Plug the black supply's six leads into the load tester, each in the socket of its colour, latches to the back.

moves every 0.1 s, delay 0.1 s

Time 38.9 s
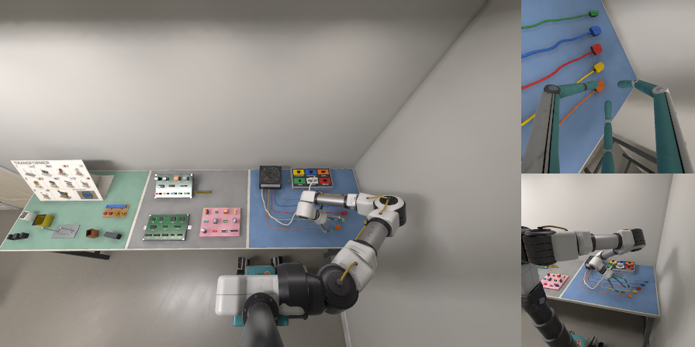C560 R606782325575566495528461412044t500472699i524514699m476514700e615676308

R499505497
hold
hold
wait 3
R499499500
R499499501
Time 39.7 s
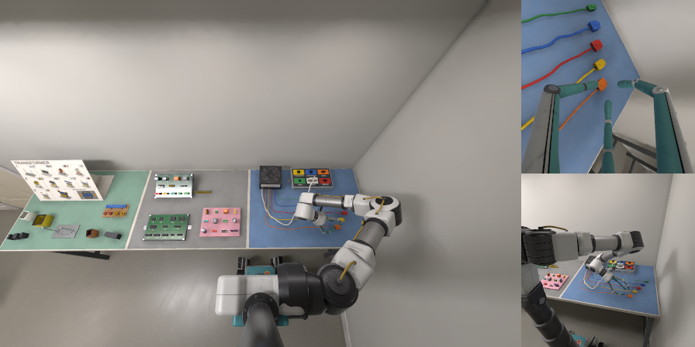C560 R606784324575565495527462412044t500472699i524514699m476514700e614677308

hold
hold
hold
R507505498500499497500
R514512497500498494500
R518517497499497493500
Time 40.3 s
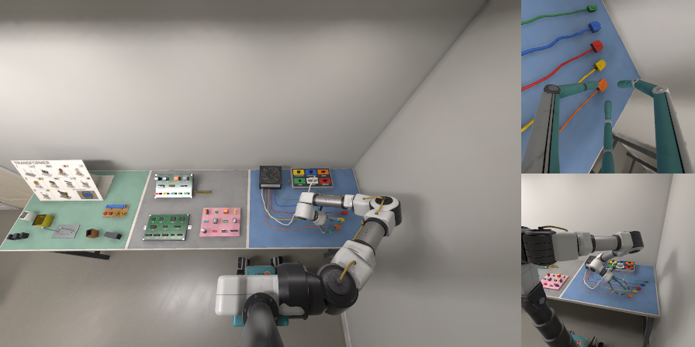C560 R607785325577564495527462412044t500472699i524514699m476514700e614678309

R516518498500497494500
R513517498500498496500
R509515498
R505512498
R502510499
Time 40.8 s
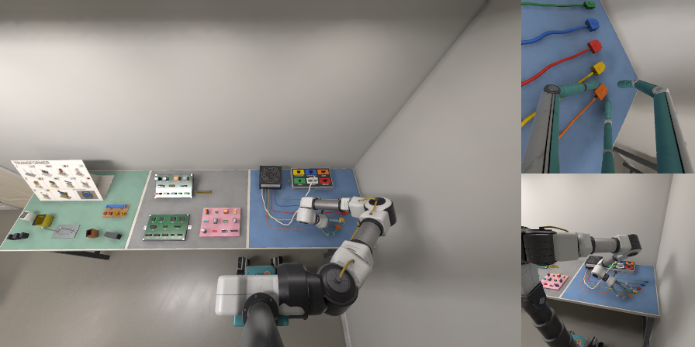C560 R613791324581559497527459413044t500472699i524514699m476514700e612682309

hold
R500502499
hold
hold
Rt500498501m499500500
